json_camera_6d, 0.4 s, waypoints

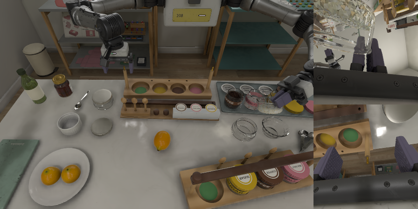R -156 -148 751, 1 68 74, -100 0 1, 94. L 444 -10 671, -76 63 12, 19 40 -90, 8. Base. Camera 646, -1 -68 -74
{"right": {"position": [-0.156, -0.148, 0.751], "rotation": [-0.011, 0.737, -0.675, -1.000, -0.004, 0.011], "gripper": 0.094}, "left": {"position": [0.444, -0.010, 0.671], "rotation": [0.617, 0.661, 0.427, 0.190, 0.401, -0.896], "gripper": 0.008}, "base": [0.000, 0.000, 0.000]}

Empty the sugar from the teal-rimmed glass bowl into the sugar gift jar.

{"right": {"position": [-0.156, -0.148, 0.751], "rotation": [-0.011, 0.737, -0.675, -1.000, -0.005, 0.011], "gripper": 0.094}, "left": {"position": [0.513, -0.039, 0.678], "rotation": [0.588, 0.780, 0.216, 0.024, 0.250, -0.968], "gripper": 0.000}, "base": [0.000, 0.000, 0.000]}
